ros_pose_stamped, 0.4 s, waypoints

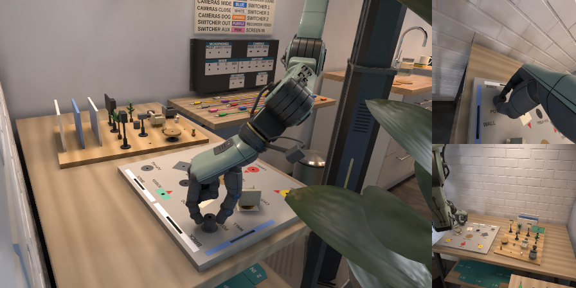R 201 671 42, 3 4 -100, 91 41 4, 10, tips 19 36 149, 21 78 150, 8 54 76, -13 52 67. Base. Camera 60 1111 397, 27 -88 -40, -95 -32 5
pose: {position: {x: 0.2011, y: 0.6708, z: 0.0424}, orientation: {x: 0.545, y: 0.838, z: 0.024, w: 0.001}}
gripper: {position: 0.0101}
thumb: {thumb_x: 0.0189, thumb_y: 0.0365, thumb_z: 0.1488}
index: {index_x: 0.0205, index_y: 0.0777, index_z: 0.1502}
middle: {middle_x: 0.0080, middle_y: 0.0537, middle_z: 0.0758}
ring: {ring_x: -0.0135, ring_y: 0.0521, ring_z: 0.0670}
base: {forward: 0.0000, left: 0.0000, turn_left: 0.000}

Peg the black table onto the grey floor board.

pose: {position: {x: 0.2220, y: 0.6452, z: 0.0724}, orientation: {x: 0.550, y: 0.835, z: 0.021, w: 0.000}}
gripper: {position: 0.0152}
thumb: {thumb_x: 0.0199, thumb_y: 0.0318, thumb_z: 0.1487}
index: {index_x: 0.0195, index_y: 0.0811, index_z: 0.1502}
middle: {middle_x: 0.0080, middle_y: 0.0532, middle_z: 0.0809}
ring: {ring_x: -0.0135, ring_y: 0.0501, ring_z: 0.0730}
base: {forward: -0.0001, left: 0.0000, turn_left: 0.000}
